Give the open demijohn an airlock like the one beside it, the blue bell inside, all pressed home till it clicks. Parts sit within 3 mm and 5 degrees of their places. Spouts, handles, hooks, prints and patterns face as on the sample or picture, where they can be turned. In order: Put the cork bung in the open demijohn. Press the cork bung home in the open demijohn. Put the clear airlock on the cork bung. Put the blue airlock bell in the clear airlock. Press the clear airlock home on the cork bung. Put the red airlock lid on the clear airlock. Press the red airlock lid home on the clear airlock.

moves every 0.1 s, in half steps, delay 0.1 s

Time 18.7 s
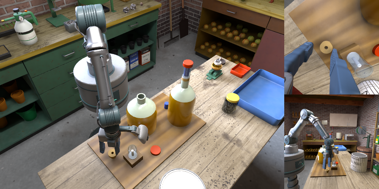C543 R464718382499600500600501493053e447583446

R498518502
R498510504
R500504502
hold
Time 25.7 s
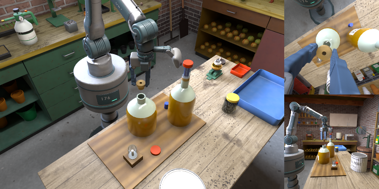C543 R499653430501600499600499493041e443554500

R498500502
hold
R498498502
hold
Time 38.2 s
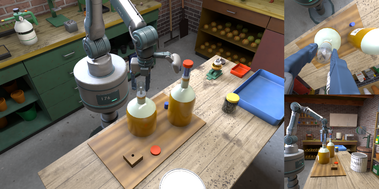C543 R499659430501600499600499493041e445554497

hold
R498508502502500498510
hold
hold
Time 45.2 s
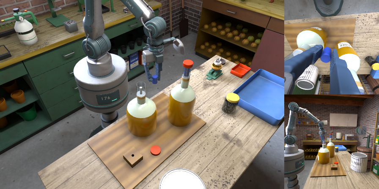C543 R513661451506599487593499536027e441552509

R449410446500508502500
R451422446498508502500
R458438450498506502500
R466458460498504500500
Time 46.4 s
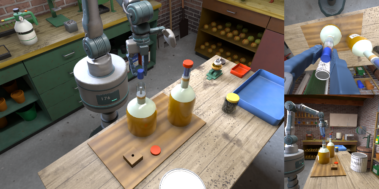C543 R497639432504599487596500527027e435551511

hold
hold
hold
R500514502
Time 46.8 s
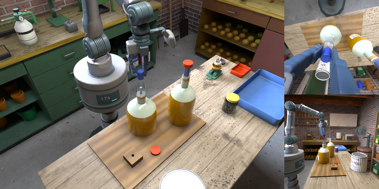C543 R497640432504599487596500527027e435551511

R500530500
R500542500
R500542502
R498532502
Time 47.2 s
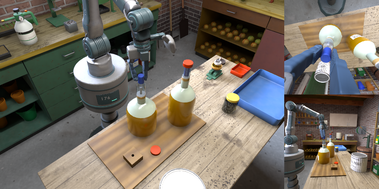C543 R497647431504599487596500527027e436552509

R498518502
R498506502
R498504504
R498502502
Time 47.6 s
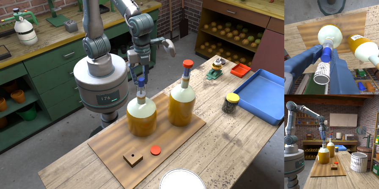C543 R498651432504599487596499527027e437552508

R498502502
hold
R498500502
hold
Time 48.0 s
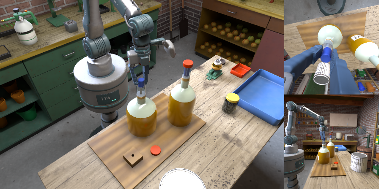C543 R498652432504599487596499527027e438552507

hold
R498500502498500500509
hold
hold
hold
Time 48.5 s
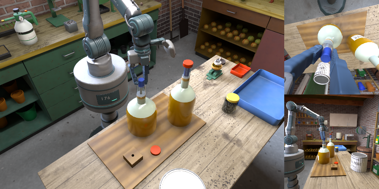C543 R498652432504599486596500527027e437552508

hold
hold
R496500500500500500535
hold
hold
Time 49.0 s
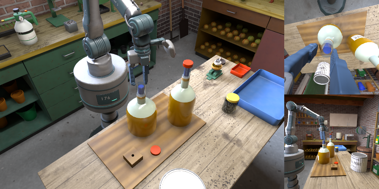C543 R498652432504599486596500527054e437552508

hold
hold
hold
hold
R498494502506500504500
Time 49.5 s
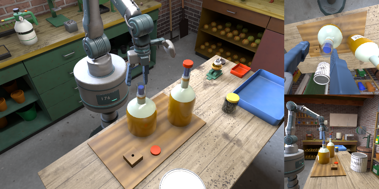C543 R498652432504599486596500527062e437552508

R498490504514500505500
R498492498518500505500
R496498494518500503500
R496508496512500501500
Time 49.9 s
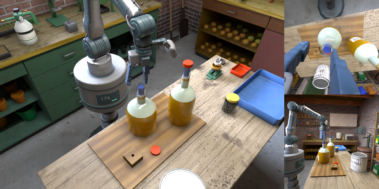C543 R498651432501600494596500527062e440552504

R496518500
R498522504
R496526504
R496530504
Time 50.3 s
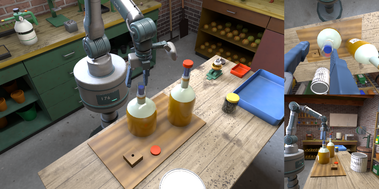C543 R498652431501600499596499527062e442553501

R496536504
hold
hold
R496520504
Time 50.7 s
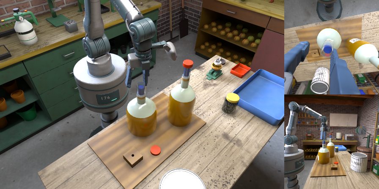C543 R498652431502600499596499527062e442553500

R498502502
R502478494
R509454482
R526458451
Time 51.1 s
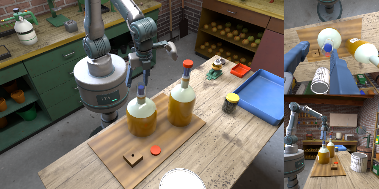C543 R498650429500600500596500527062e442553500

R538486424500502500500
R544532414500506502500
R538564422498508500500
R531584438498508500500
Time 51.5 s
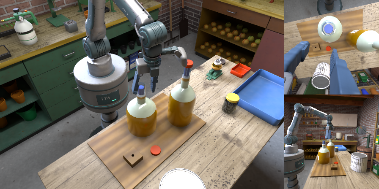C543 R507651414499600501597500525062e450558489

R524592449498510498500
R522598453498510498500
R520602457498512498500
R518604463498512498500
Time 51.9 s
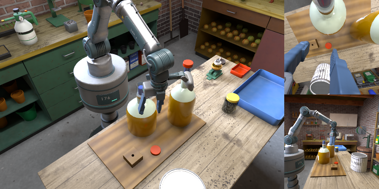C543 R512671403500600501598500518062e460566475

R514606467498510498500
R513608469498508500500
R511606471498508500500
R509596478498508498500
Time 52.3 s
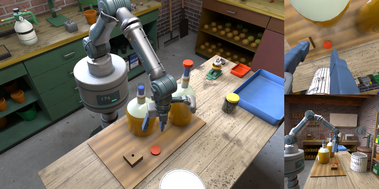C543 R516694395499600501599501511062e468577462

R507580482498506498500
R503562488
R502548492
R500534498
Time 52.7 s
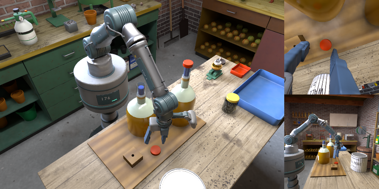C543 R518710392500600500600500507062e473587454

R500522500
R498514502
R498510500
R498508500
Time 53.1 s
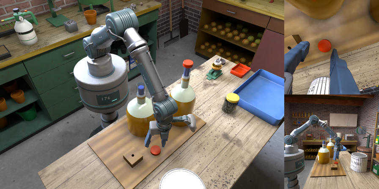C543 R518715391500600500600500507062e475590452

R498504502
hold
hold
hold
R496518502
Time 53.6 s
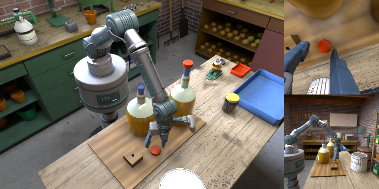C543 R518717391500600500600500507062e475591452

R496538502
R496552502
R498548500
R498536502
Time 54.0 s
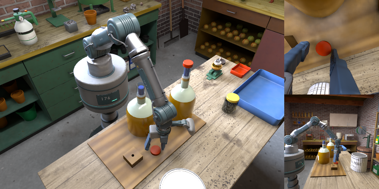C543 R518724391500600500600500507062e477595449

R498518502
R498506502
hold
hold
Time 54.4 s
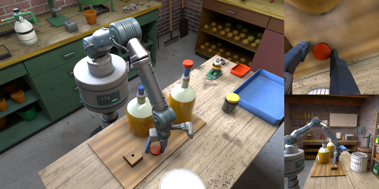C543 R518729392500600500600500507062e478598448

R498502502500500500483
hold
hold
hold
R498502502
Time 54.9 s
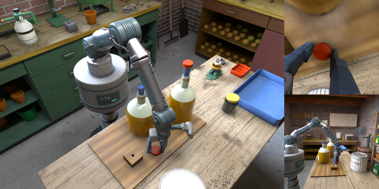C543 R518729391500600500600500507051e478598448

hold
R498498502
R498490502
R498472502
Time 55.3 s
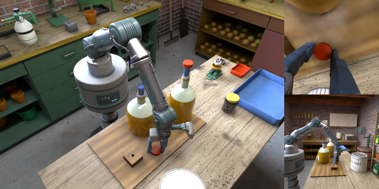C543 R518728391499600500600501507050e478598448

R498452504
R496426504
R496442504
hold
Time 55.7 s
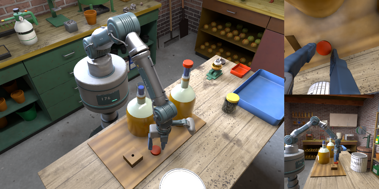C543 R518719392500600500600500507045e475592451

hold
hold
R498496502
R498498502500500500517
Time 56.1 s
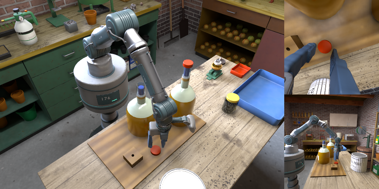C543 R518717392500600500600500507045e475591452

R498506500
R498518498
R500528498
R500534498
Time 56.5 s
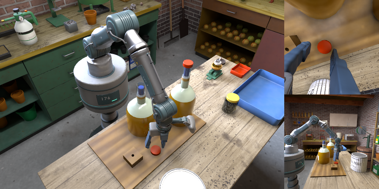C543 R518718392500600500600500507062e475592451

R500534498
R498528500
R498522500
R498516502
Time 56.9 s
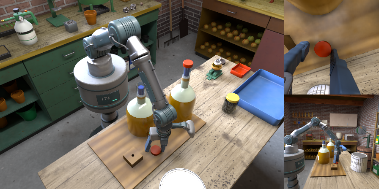C543 R518726391500600500600500507062e477596448

R498512502
R498506502
R498502500
hold
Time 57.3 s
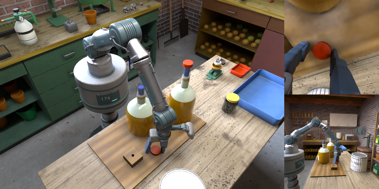C543 R518729391500600500600500507062e478598447

hold
R498502500500502500483
hold
hold
hold
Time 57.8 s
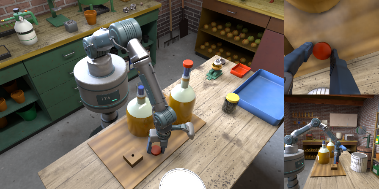C543 R518729391500600500600500506050e478598447

hold
hold
R498508504500500496495
hold
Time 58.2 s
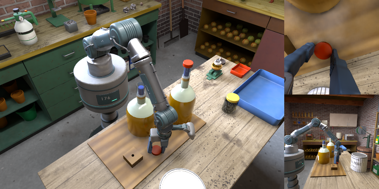C543 R518728391498600500600502506049e478598448

hold
R498506502500500496511
R498502504500500494500
R500500504502500490500
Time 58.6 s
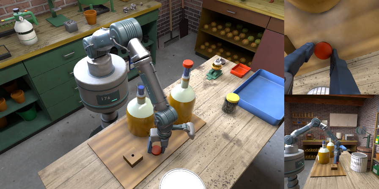C543 R518728391498600499600502506057e478598448

R500494504501500486500
R500496502499500486500
R500500502499500488500
hold
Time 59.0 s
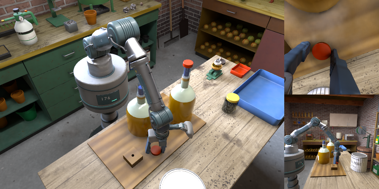C543 R519728391507600500600493506060e476597447

hold
hold
R498498502500500500485
hold
hold
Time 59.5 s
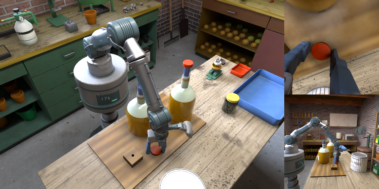C543 R519729391509600500599491506059e475596447

hold
hold
hold
R498490502
R498478502
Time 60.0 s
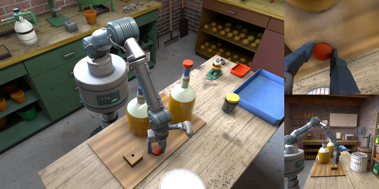C543 R519729391508600500599492506050e475596447

R498454502
R496432502
R494408506
R494392510
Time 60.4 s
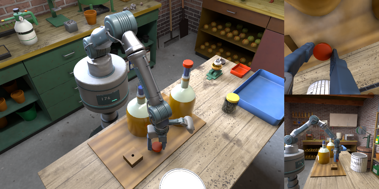C543 R519718391509600500599491506050e473591450

R493384516
R489386521
R487388525
R485388531
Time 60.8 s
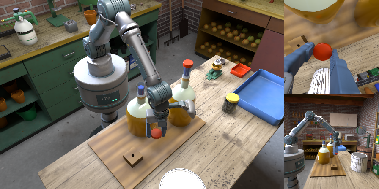C543 R517695395509600499599491506050e467579460

R484390537
R482392543
R478396547
R476398551
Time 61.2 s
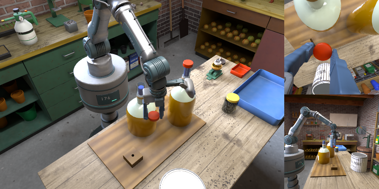C543 R514672402509600499599491506050e460567472

R473404557
R471406561
R469410568
R467416570
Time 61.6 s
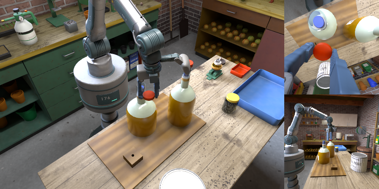C543 R508652414509600499599491507050e451558487

R469432566
R473448555
R478468543
R484482533
